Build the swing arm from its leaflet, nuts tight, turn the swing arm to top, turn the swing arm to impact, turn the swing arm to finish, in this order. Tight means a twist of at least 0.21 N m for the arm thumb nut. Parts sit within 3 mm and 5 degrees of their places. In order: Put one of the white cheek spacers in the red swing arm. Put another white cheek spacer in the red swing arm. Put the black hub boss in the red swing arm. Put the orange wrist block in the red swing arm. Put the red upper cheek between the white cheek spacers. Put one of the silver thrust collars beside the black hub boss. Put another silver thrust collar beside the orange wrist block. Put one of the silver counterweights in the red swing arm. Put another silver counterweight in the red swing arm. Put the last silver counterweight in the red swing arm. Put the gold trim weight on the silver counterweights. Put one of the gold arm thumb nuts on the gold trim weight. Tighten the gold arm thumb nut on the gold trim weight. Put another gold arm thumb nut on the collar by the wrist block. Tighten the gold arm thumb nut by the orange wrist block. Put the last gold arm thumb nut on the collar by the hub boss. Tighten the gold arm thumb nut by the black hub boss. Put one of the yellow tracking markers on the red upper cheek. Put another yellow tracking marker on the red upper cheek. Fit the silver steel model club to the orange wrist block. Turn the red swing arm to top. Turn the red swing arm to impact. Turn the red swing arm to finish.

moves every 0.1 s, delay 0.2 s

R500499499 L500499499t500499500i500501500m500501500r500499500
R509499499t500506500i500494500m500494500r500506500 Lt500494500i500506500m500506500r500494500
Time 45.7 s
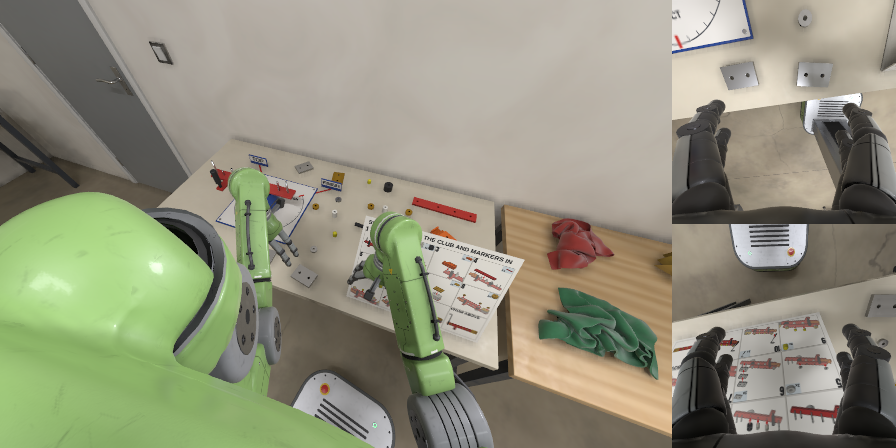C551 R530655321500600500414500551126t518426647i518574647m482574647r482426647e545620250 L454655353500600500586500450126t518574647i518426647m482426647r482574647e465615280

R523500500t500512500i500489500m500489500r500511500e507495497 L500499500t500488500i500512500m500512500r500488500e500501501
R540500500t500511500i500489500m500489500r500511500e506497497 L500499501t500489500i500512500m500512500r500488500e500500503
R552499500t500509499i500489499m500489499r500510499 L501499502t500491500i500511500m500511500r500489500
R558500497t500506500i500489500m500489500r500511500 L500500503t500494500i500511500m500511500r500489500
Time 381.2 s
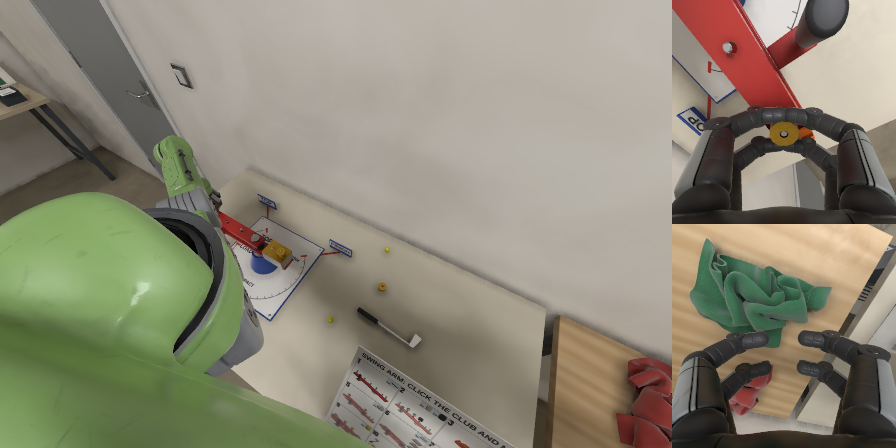C551 R666659196500600500402500521028t518478630i518522630m482522630r482478630e591600212 L387668400500600499407500464000t518505630i518495630m482495630r482505630e427596335

L500498499500544499500t500491494i500514491m500514491r500486491
L500498499500537500500
L500498499500526500500
L500498499500520500500
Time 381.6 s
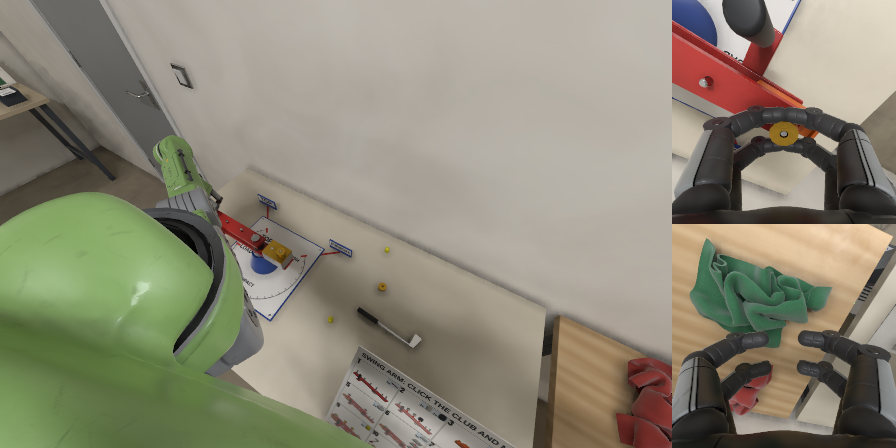C551 R666659196500600500402500521028t518478630i518522630m482522630r482478630e591600212 L387668400500600499400501510000t518505630i518495630m482495630r482505630e426596335

L500498499501519500500
L500498499501519500500
L500498499500523500500
L500498499500536500500
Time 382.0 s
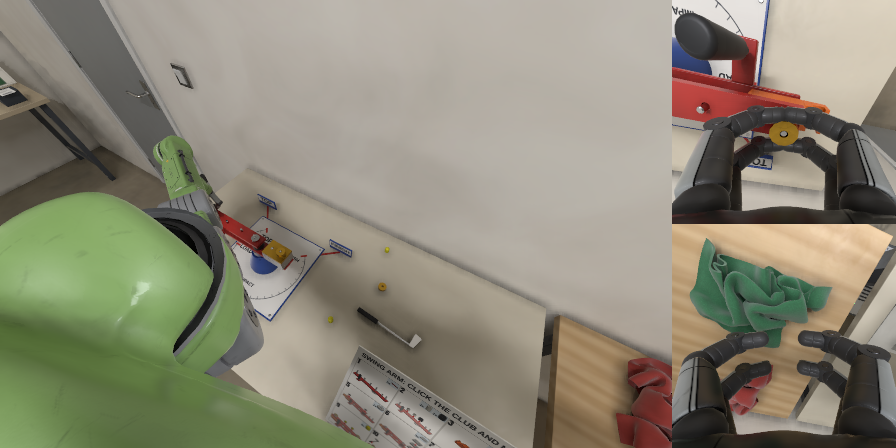C551 R666659196500600500402500521028t518478630i518522630m482522630r482478630e591600212 L387668400500600500409500542000t519505630i518495630m482495630r482505630e427598334

L500498499500544500500
L500498499500537500500
L500498499500526500500
L500498499500520500500
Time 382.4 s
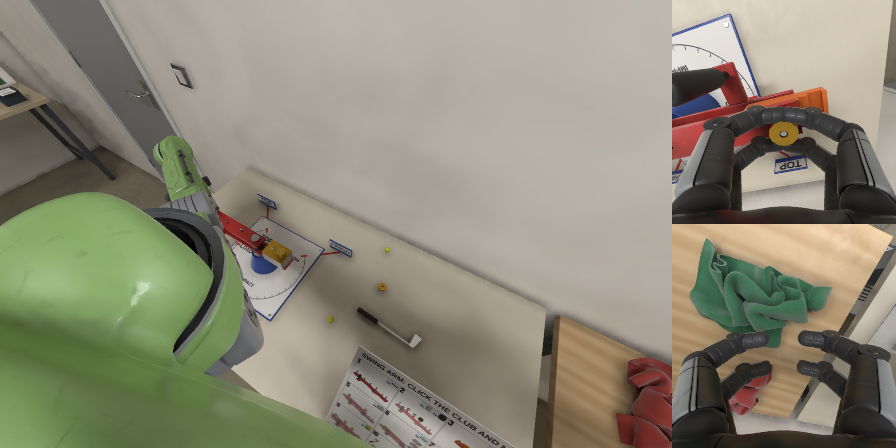C551 R666659196500600500402500521028t518478630i518522630m482522630r482478630e591600212 L387668400500600499442501581000t519505630i518495630m482495630r482505630e427598335

L500498499500519500500
L500498499500518500500
L500498499500516500500
L500498499500509500500
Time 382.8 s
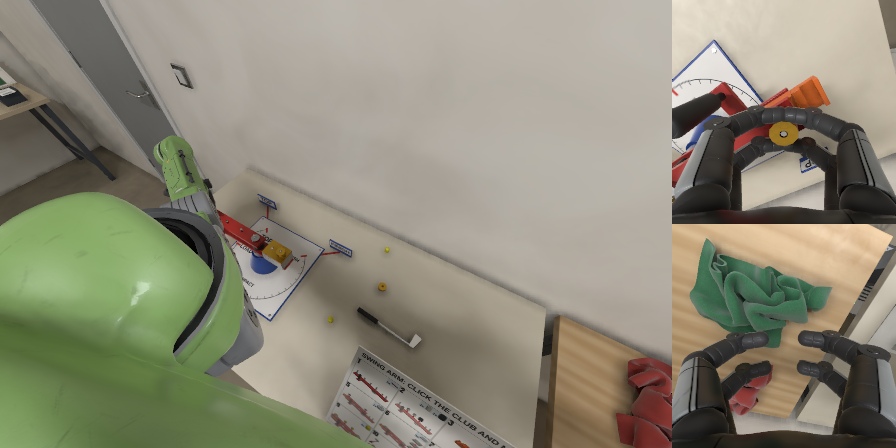C551 R666659196500600500402500521028t518478630i518522630m482522630r482478630e591600212 L387668400500600499467501594000t519505630i518495630m482495630r482505630e427598335

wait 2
Lt500492494i500513491m500514491r500487491
Lt500497496i500507495m500507495r500493495
Lt500505500i500496499m500497499r500504499
Lt500510500i500490500m500491500r500510500
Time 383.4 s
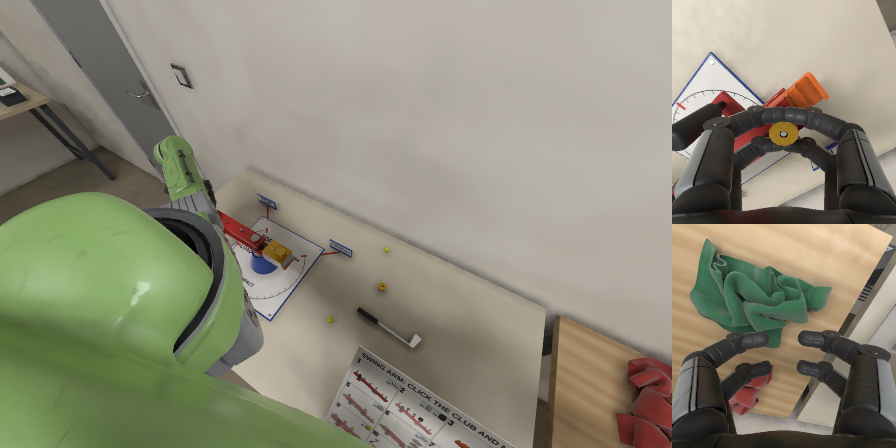C551 R666659196500600500402500521028t518478630i518522630m482522630r482478630e591600212 L387668400500600499474501597000t519505630i518495630m482495630r482505630e427598335

L500498499t500510501i500489501m500490501r500511501
Li500490501m500491501r500510502
Lt500502500m500493500r500505501
Li500499500m500498500r500501500
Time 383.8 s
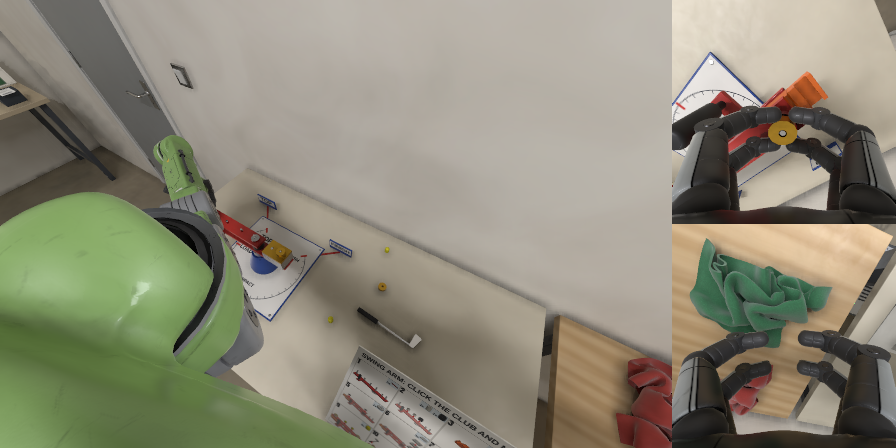C551 R666659196500600500402500521028t518478630i518522630m482522630r482478630e591600212 L386667400500600499474501597013t519515631i518486630m482487631r482514630e427598335

L501500498500498500500t500499500i500502500m500501500r500499500
L500500498500491500500
L500499499500480500500m500502500
L500499499501464500500r500499500
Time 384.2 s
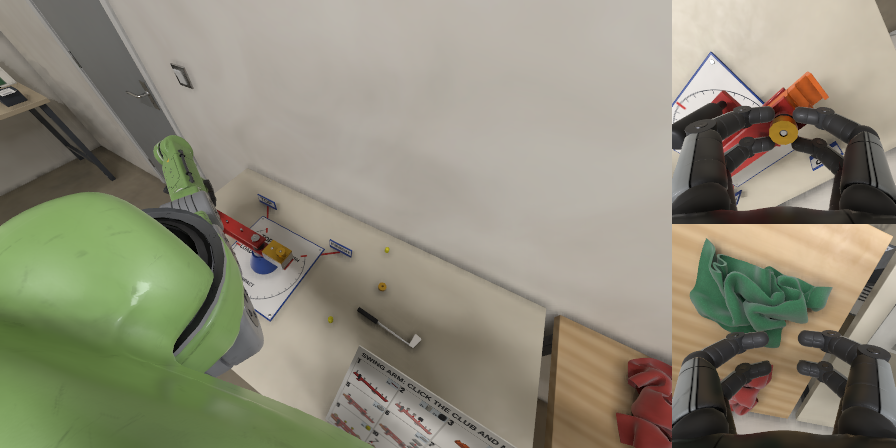C551 R666659197500600500402500521028t518478630i518522630m482522630r482478630e591600212 L387668400500600499473501596016t519516631i518483631m482483631r482516631e427598335

L500499499501451500500
L500499498500445500500
L500498499500444500500
L501499499500444500500
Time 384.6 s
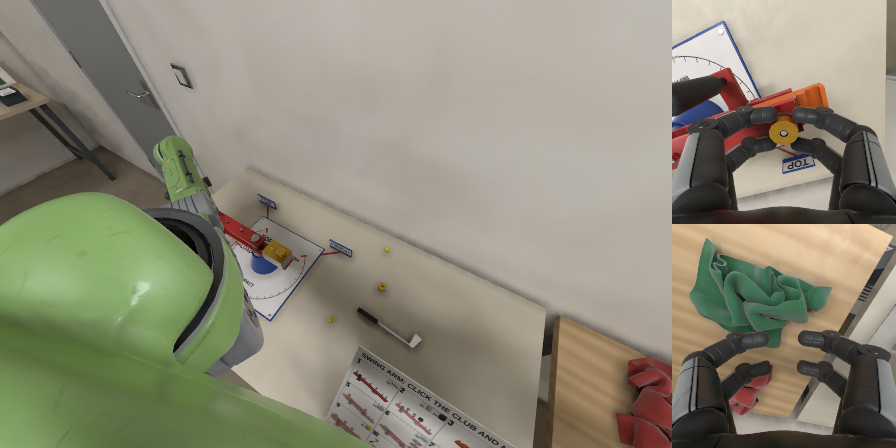C551 R666659196500600500402500521028t518478630i518522630m482522630r482478630e591600212 L387668400500600500433500574014t519515631i518485631m482485631r482515631e427598334

L500499499500444500500
L500499499500444501500
L500499499500444501500
L500499498500444500500
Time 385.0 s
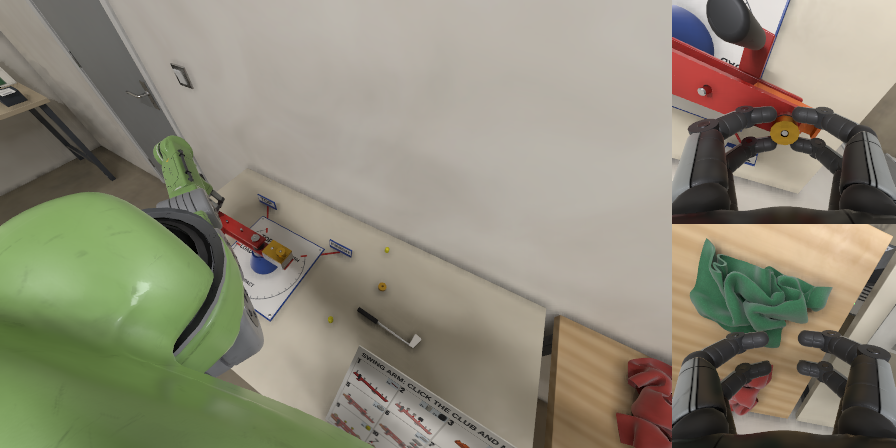C551 R666659197500600500402500521028t518478630i518522630m482522630r482478630e591600212 L387668400500600499400500494014t519515631i518485631m482485631r482515631e427595335

L500499498500444500500
L500499499500444500500
L500499499500444500500
L500499499500444500500
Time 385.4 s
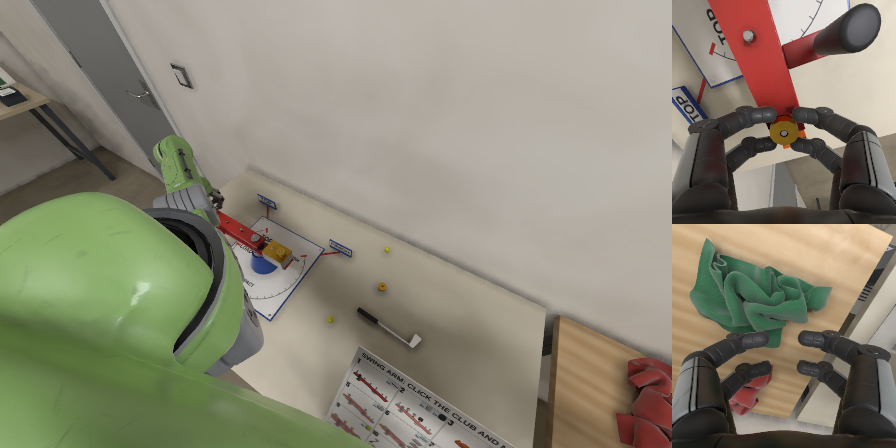C551 R666659197500600500402500521028t518478630i518522630m482522630r482478630e591600212 L387668400500600499428499431014t519515631i518485631m482485631r482515631e426593335

L500499499500444501500
L500499499500444501500
L500499498500444501500
L500498499501445500500
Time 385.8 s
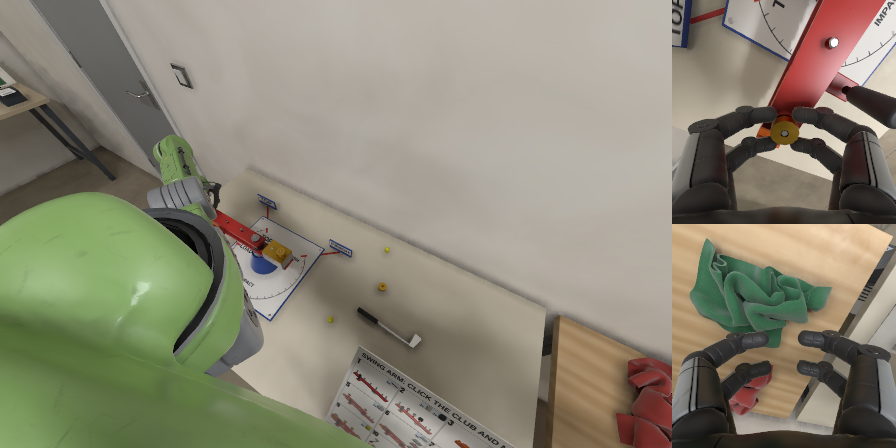C551 R666659196500600500402500521028t518478630i518522630m482522630r482478630e591600212 L387668400500600499499499400014t519515631i518485631m482485631r482515631e426589336

L500499499501444500500
L500499499500444501500
L500499498500444501500
L500499499500444500500
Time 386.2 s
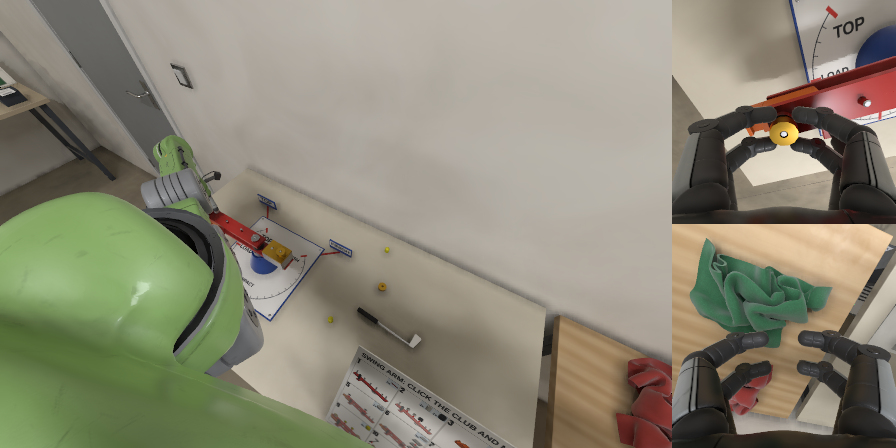C551 R666659196500600500402500521028t518478630i518522630m482522630r482478630e591600212 L387668400500600499577499437014t519515631i518485631m482485631r482515631e425583337

L500500498500444500500
L500498499501444501500
L501499499500444501500
L500499499500444500500
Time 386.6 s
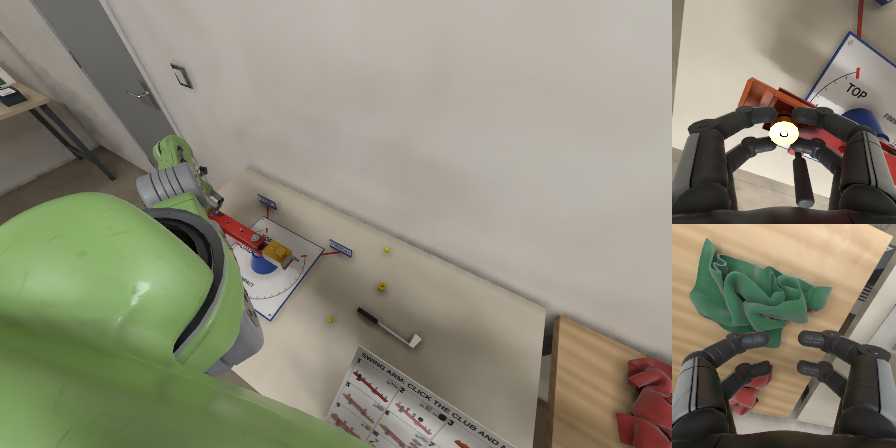C551 R666659196500600500402500521028t518478630i518522630m482522630r482478630e591600212 L386668400500600499599500511014t519515631i518485631m482485631r482515631e425582337

L500499499500444500500
L500500498500444501500
L500499499500451501500
L500499499500471500500
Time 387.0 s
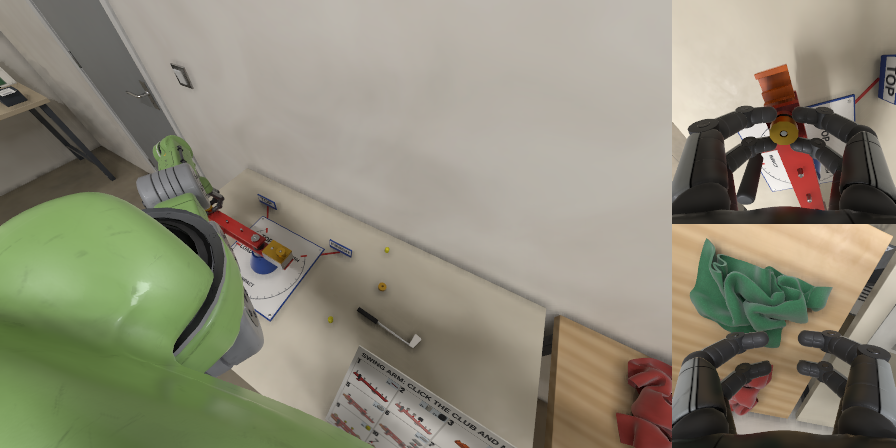C551 R666659196500600500402500521028t518478630i518522630m482522630r482478630e591600212 L387668400500600499561500579014t519515631i518485631m482485631r482515631e425582337

L500498499501489500500
hold
L501500498500500500500
hold
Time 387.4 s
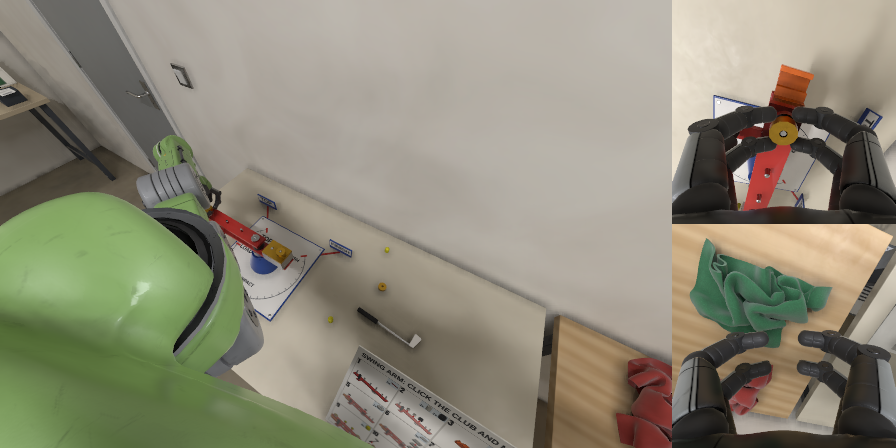C551 R666659196500600500402500521028t518478630i518522630m482522630r482478630e591600212 L387668400500600500529500596014t519515631i518485631m482485631r482515631e425583337

L500499499
hold
hold
Lt500496500i500504500m500504500r500496500
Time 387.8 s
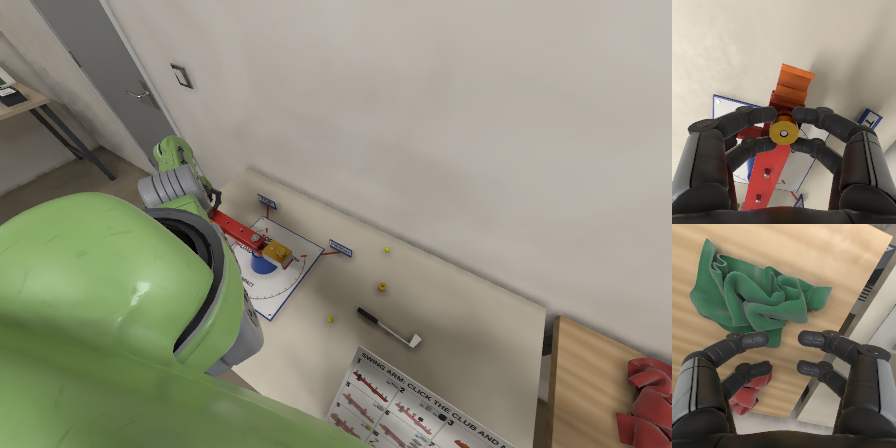C551 R666659197500600500402500521028t518478630i518522630m482522630r482478630e591600212 L387668400500600499529501596014t519515631i518485631m482485631r482515631e425583337

Lt500495500i500505500m500505500r500495500
Li500505500m500505500r500495500
Lt500496500i500502500m500505500r500495500
Lt500496500i500500499m500501500r500500499
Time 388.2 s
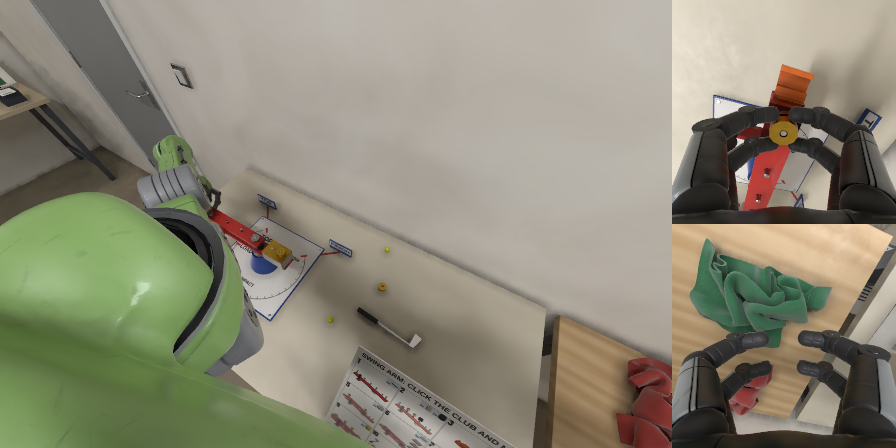C551 R666659196500600500402500521028t518478630i518522630m482522630r482478630e591600212 L387668400500600499529501596006t519511631i518488631m482489631r482512631e425583337

Lt500499499r500501499
Lt500498497i500508496m500507496r500493496
Lt500494495i500515492m500514492r500486492
L500499499500502500500t500493494i500516491m500515490r500484491
L500498499500509500500t500493495m500512492r500487493
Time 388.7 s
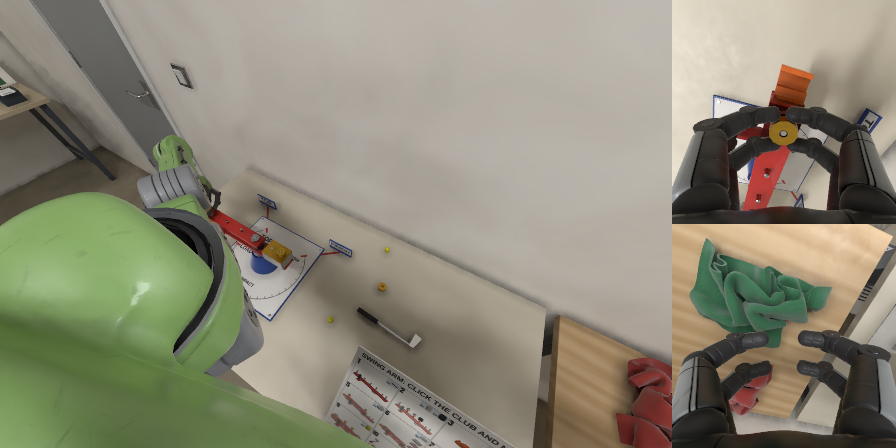C551 R666659196500600500402500521028t518478630i518522630m482522630r482478630e591600212 L387668400500600499530501596003t519509630i518490630m482491630r482510630e425583337

L500498499500520500500i500509495r500490495
L500497500501537500500t499492496i500512493m500513492r500487493
L500497500501550500500i500511494m500512493r500488494
L500498499500555500500t499491495i500514492m500514491r500486492
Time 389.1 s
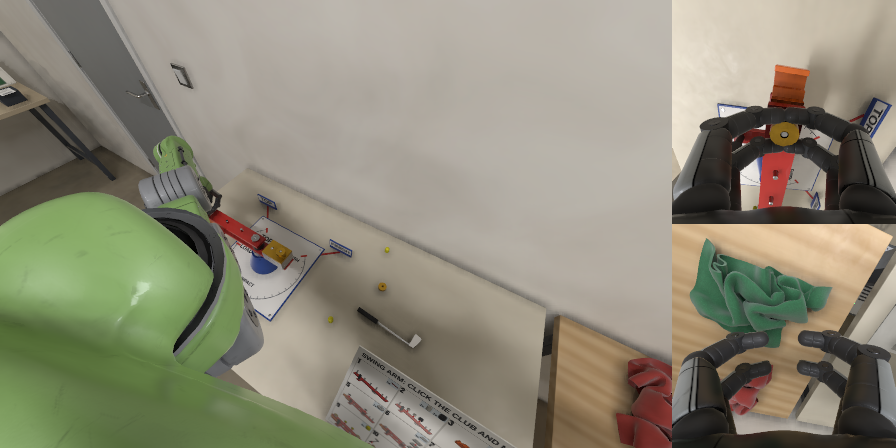C551 R666659196500600500402500521028t518478630i518522630m482522630r482478630e591600212 L387668400500600499548501588000t519507628i518494628m482494628r482505628e425583337

L500498499500556500500t500490494i500516490m500517489r500484490
L500498499500556499500t500489493i500517489m500518488r500483488
L500498499500556499500
L500498499500556499500i500517488m500519487r500482488
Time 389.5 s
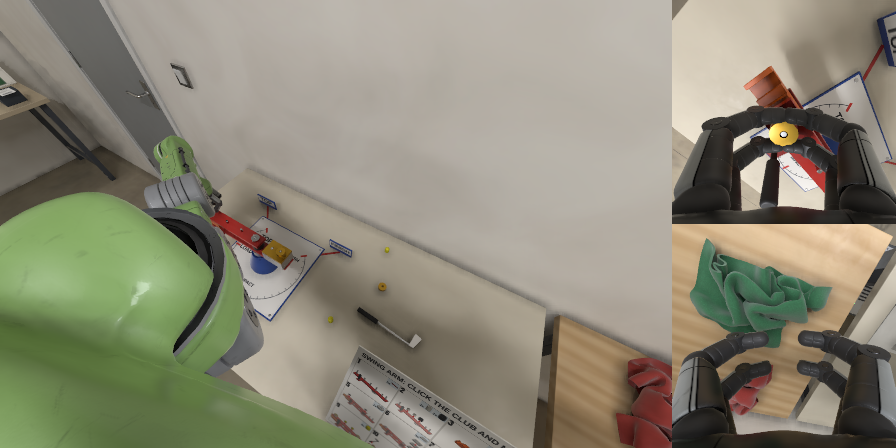C551 R666659196500600500402500521028t518478630i518522630m482522630r482478630e591600212 L387668400500600499596500529000t518505629i518495629m482494629r482505629e426587336

L500498499500556500500t500489492
L500498499500556500500
L501498499500557499500
L501498499500557499500
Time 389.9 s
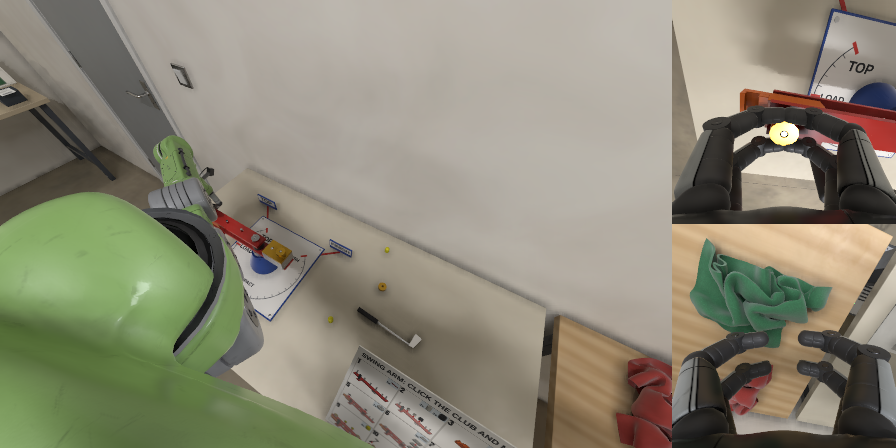C551 R666659196500600500402500521028t518478630i518522630m482522630r482478630e591600212 L387668400500600499583500444000t519505629i518495629m482495630r482505630e426591336

L500498499500556499500
L500498499500556500500
L500498499500556500500
L500498499500556499500
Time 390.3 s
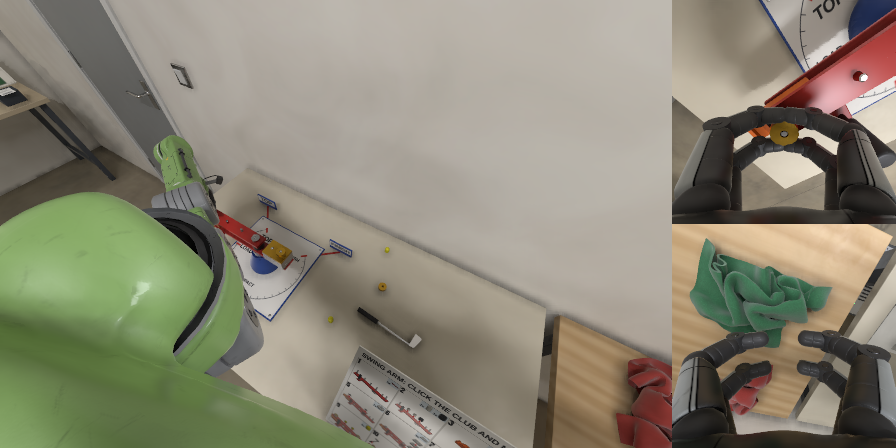C551 R666659196500600500402500521028t518478630i518522630m482522630r482478630e591600212 L387668400500600499517499401000t519505629i518495629m482495630r482505630e427593335

L500498499500556499500
L500498499500556499500
L500498499500552500500
L500498499500539500500
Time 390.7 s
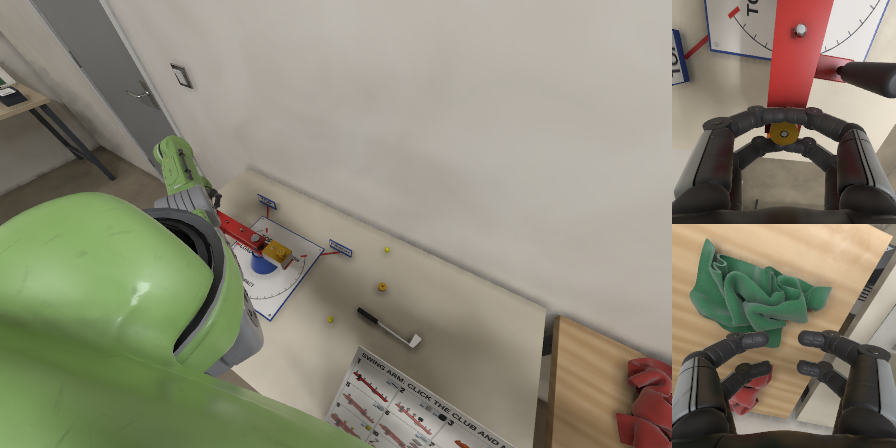C551 R666659196500600500402500521028t518478630i518522630m482522630r482478630e591600212 L387668400500600499449499414000t519505629i518495629m482495630r482505630e426595335

L500498499500526500500
L500498499500519499500
L500498499500518500500
L500498499500519500500
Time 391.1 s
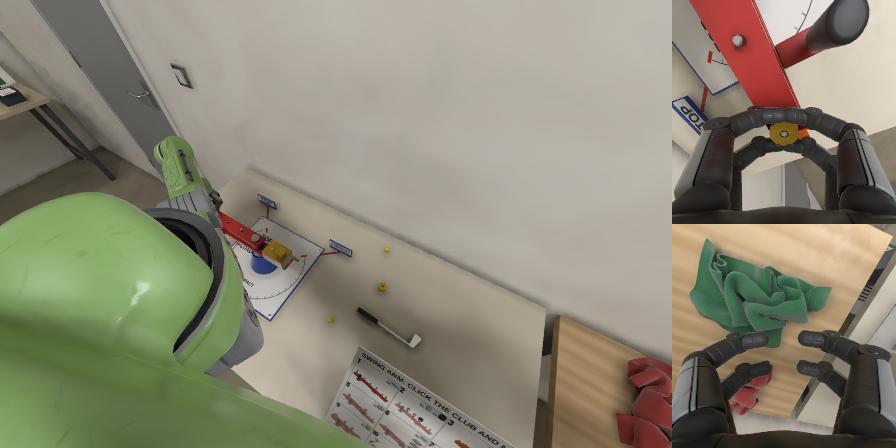C551 R666659197500600500402500521028t518478630i518522630m482522630r482478630e591600212 L387668400500600499412500452000t519505629i518495629m482495630r482505630e427596335

L500498499500519500500t500489492i500518487m500519486r500481487
L500498499500518500500
L500498499500518500500
L500498499499518500500
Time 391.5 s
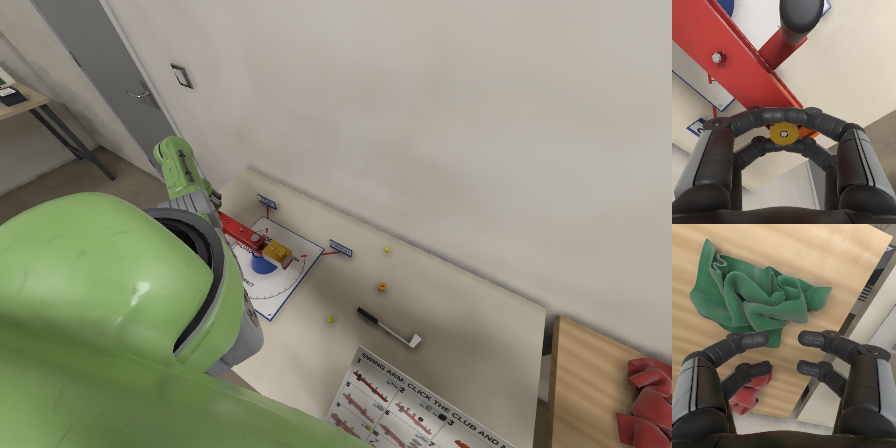C551 R666659197500600500402500521028t518478630i518522630m482522630r482478630e591600212 L387668400500600500403500477000t519505629i518495629m482495630r482505630e427597335

L500498499499519500500
L500498499500519500500
L500498499500518500500
L500498499500518500500
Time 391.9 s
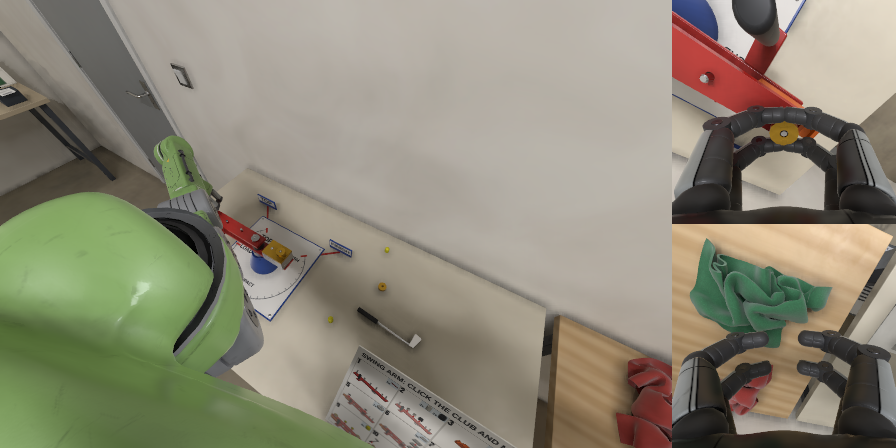C551 R666659197500600500402500521028t518478630i518522630m482522630r482478630e591600212 L387668400500600499400500504000t519504630i518495630m482495630r482505630e427597335

L500498499500519500500
L500498499500519500500
L500498499500518500500
L500498499500518500500
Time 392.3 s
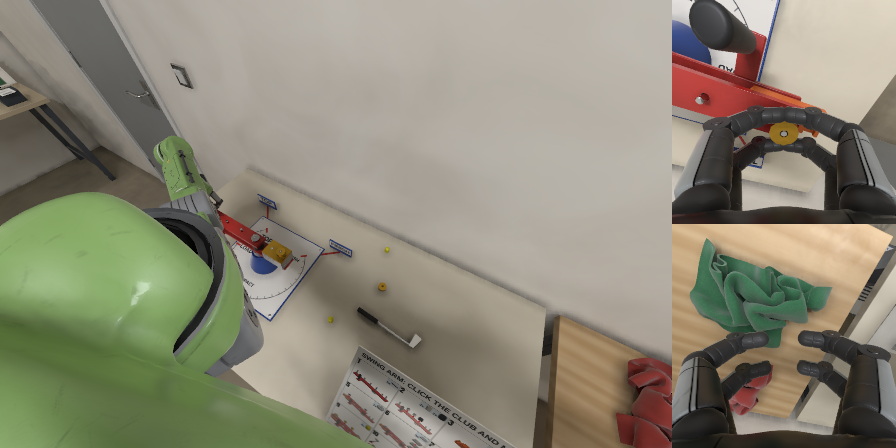C551 R666659197500600500402500521028t518478630i518522630m482522630r482478630e591600212 L387668400500600499405500530000t519504630i518495630m482495630r482505630e427598335

L500498499500523499500
L500498499500537499500
L500498499500549500500t500490493i500517489m500517488r500483488
L500498499500555500500t500489492i500519487m500519486r500481487
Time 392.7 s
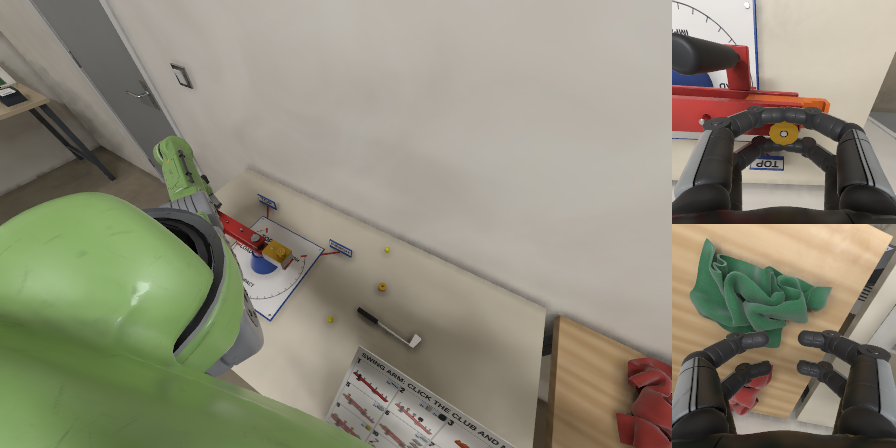C551 R666659196500600500402500521028t518478630i518522630m482522630r482478630e591600212 L387668400500600500416501555000t519504630i518495630m482495630r482505630e427598335

L500498499500550500500t499488491r500480486
L500498499500530500500t499490493i500518488m500517488r500482488
L500498499500511500500t499493494i500515491m500513491r500485491
Lt500495496i500512494m500510494r500488494
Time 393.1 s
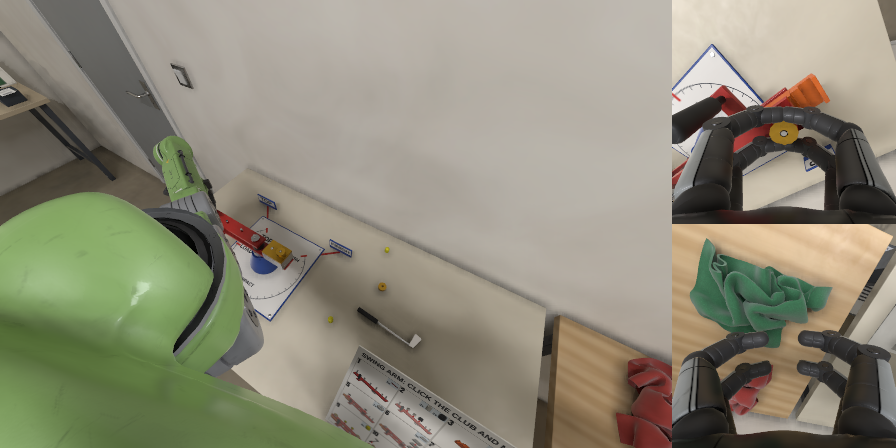C551 R666659197500600500402500521028t518478630i518522630m482522630r482478630e591600212 L387668400500600500471500596000t519503630i518494630m482496631r482506630e427598335

Lt500488491i500521485m500519485r500478485
Lt500489491i500520486m500518485r500479485
L500499499t500496494i500512491m500510491r500487491
Lt500507499i500499497m500496497r500501497
Lt499513502i500491500m500488500r500508500
L500498499t499513502i500490501m500487500r500510500
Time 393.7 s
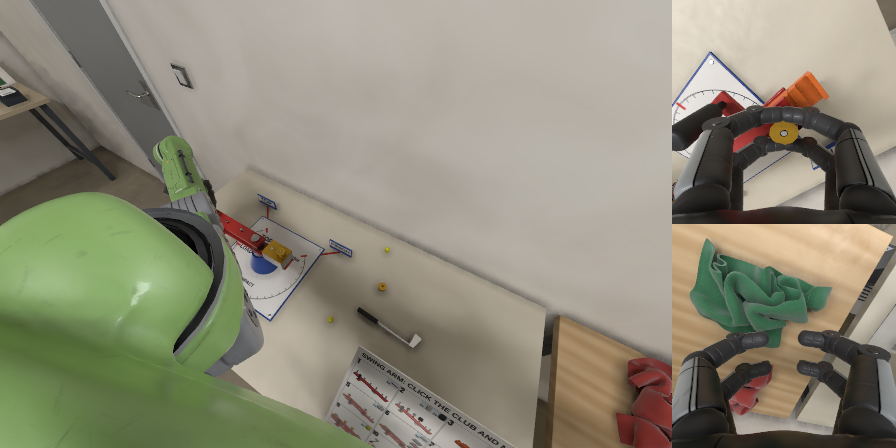C551 R666659197500600500402500521028t518478630i518522630m482522630r482478630e591600212 L387668400500600499475501597000t519503630i518494630m482497631r482506631e427598335

Lt499510501i500491501m500487501r500510501
Lt500504500i500494501m500491501r500504501
Lt500500499i500499500m500497500
L500500498500498500500t500498499i500501500m500502500r500499500
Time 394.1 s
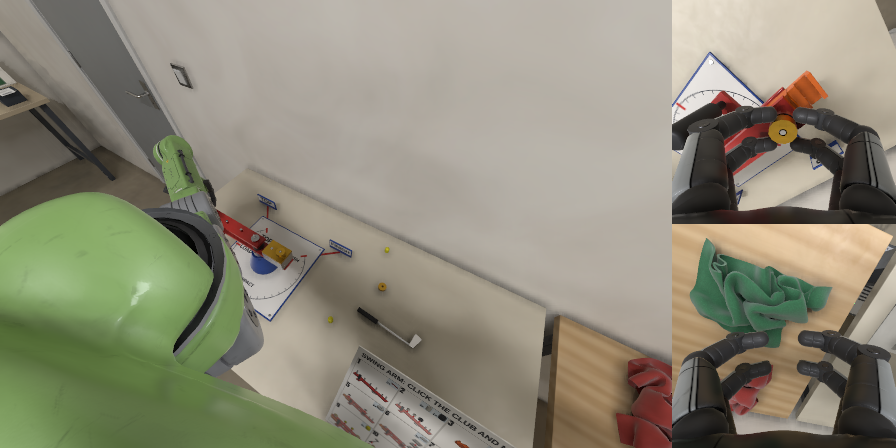C551 R666659196500600500402500521028t518478630i518522630m482522630r482478630e591600212 L387668400500600499475501597017t518517631i518484630m482484630r482516630e427598335

L500500499500491500500i500502500
L500499499500480500500r500499500
L500499499500464500500
L500499498500451500500m500501500
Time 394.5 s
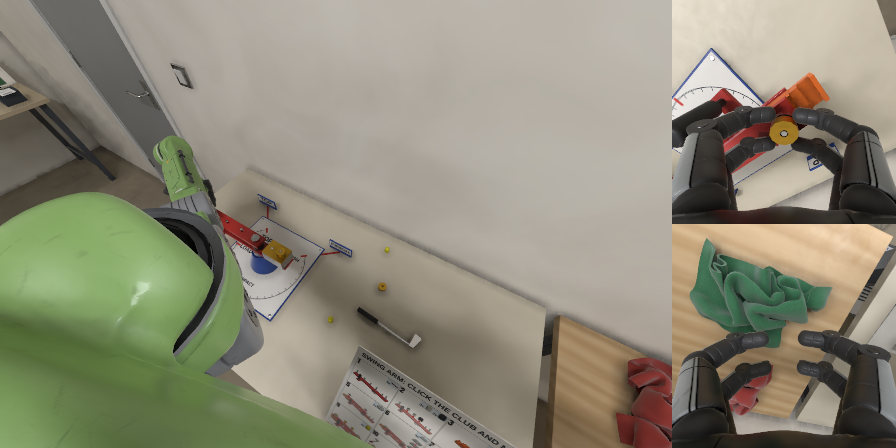C551 R666659196500600500402500521028t518478630i518522630m482522630r482478630e591600212 L387668400500600499462501593015t518515630i518484631m482484630r482516631e427598335

L500499499500445501500
L500499499500444501500
L501499499500444500500
L501499498500444500500
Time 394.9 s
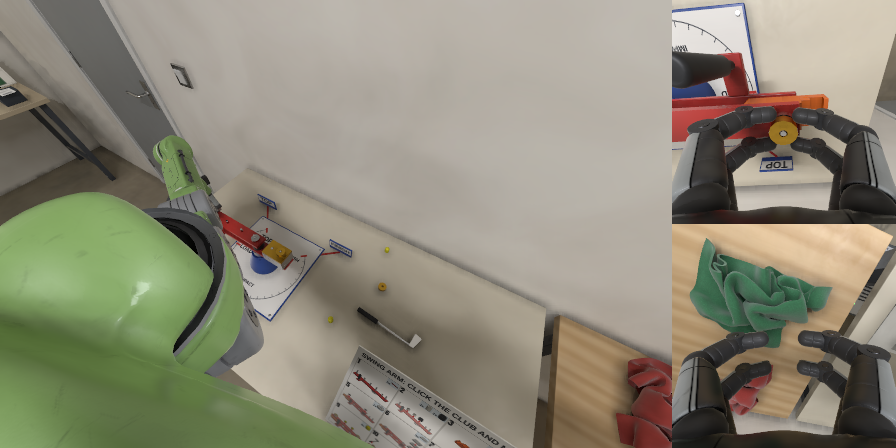C551 R666659197500600500402500521028t518478630i518522630m482522630r482478630e591600212 L386668400500600499415500552015t518515630i518485631m482485630r482515631e427597335

L500499499500444500500
L500499499500444500500
L500498499500444500500e500496500
L500499498500444501500
